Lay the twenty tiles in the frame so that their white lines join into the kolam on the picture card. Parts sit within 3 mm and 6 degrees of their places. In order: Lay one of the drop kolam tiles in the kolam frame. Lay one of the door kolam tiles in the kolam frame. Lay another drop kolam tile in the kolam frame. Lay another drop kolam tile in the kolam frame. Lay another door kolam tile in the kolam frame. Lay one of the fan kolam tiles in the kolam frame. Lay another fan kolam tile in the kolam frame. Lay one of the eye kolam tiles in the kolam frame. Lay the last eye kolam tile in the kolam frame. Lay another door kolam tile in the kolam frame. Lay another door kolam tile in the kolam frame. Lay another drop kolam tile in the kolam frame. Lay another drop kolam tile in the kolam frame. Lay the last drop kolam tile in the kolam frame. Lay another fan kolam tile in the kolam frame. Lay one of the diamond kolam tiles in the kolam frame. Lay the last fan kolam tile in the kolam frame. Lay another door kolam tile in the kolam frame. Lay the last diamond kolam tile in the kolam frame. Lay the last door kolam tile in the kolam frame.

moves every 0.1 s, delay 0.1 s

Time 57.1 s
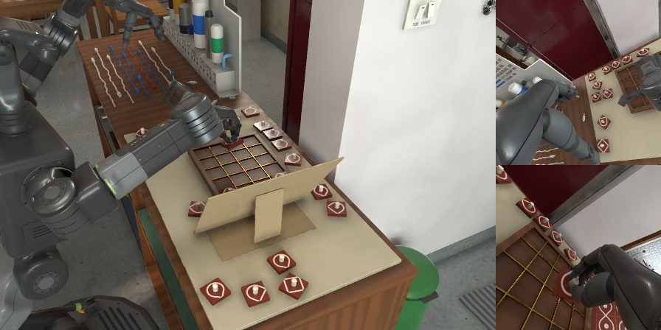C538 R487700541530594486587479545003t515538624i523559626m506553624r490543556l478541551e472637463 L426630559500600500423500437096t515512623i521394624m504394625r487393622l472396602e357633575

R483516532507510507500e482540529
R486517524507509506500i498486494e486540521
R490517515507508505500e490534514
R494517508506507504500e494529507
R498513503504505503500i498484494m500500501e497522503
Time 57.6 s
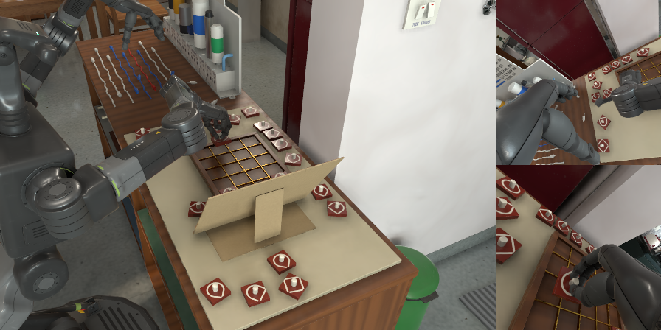C538 R478710557516598492595487528003t515538624i523559626m506553624r490543556l478541551e463654476 L426630559500600500423500437096t515512623i521394624m504394625r487393622l472396602e357633575

R499509501503503502500e499516501
hold
Ri496485494m500498499
hold
hold
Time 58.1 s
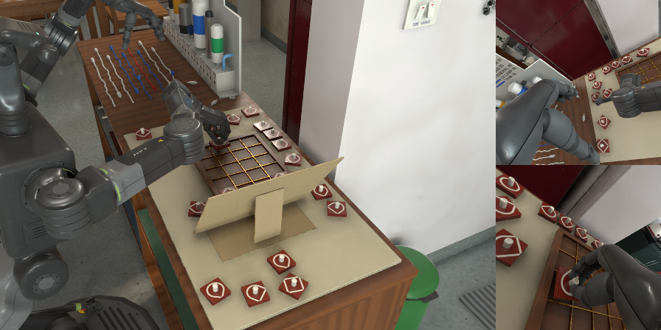C538 R477714558513599496597489522002t514539624i525558626m506554625r490543556l478541551e463660476 L426630559500600500423500437096t515512623i521394624m504394625r487393622l472396602e357633575

hold
hold
Rt506514495
R501499498
hold
hold
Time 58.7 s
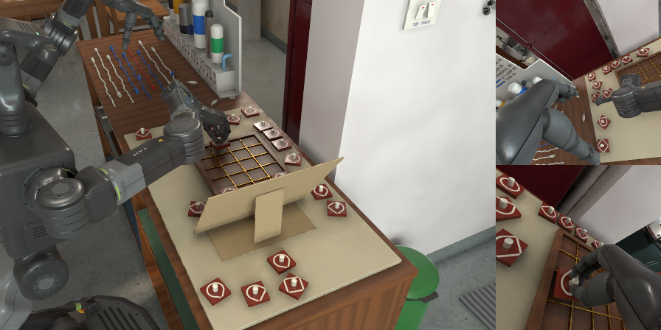C538 R478714558513599496597489522002t514539624i525558626m506554624r490543556l478541551e463660476 L426630559500600500423500437096t515512623i521394624m504394625r487393622l472396602e357633575

R499499498
hold
hold
R500499498503504498500e498507501
R499500498505507496500
